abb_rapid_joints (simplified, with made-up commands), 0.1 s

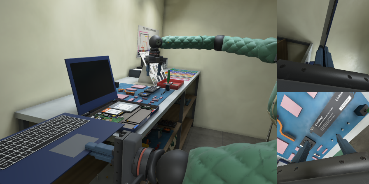R joints 98 54 -98 98 -86 88 -97, 810 -337 140, 0 -1 -100, -63 -78 1, 76. L joints 62 97 -94 122 -57 -39 50, 654 613 87, 100 0 0, 0 0 100, 3. Torso joints 600. Base. Camera 392 999 343, 35 -91 -23, -93 -37 6
T_ROB_R: MoveAbsJ [97.7,53.7,-97.9,98.1,-86.1,87.8,-97.2], v10, fine, tool0;
T_ROB_R: g_MoveTo 75.8;
T_ROB_L: MoveAbsJ [62.0,97.3,-94.2,121.6,-57.2,-39.5,49.5], v10, fine, tool0;
T_ROB_L: g_MoveTo 2.6;
Set_torso [599.7];
Set_base [0.0,0.0,0.0];

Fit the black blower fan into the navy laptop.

T_ROB_R: MoveAbsJ [95.2,49.3,-98.2,97.3,-87.8,85.0,-113.9], v400, fine, tool0;
T_ROB_L: MoveAbsJ [62.0,97.1,-94.4,121.5,-58.1,-40.2,50.1], v20, fine, tool0;
T_ROB_L: g_MoveTo 0.0;
Set_torso [601.5];
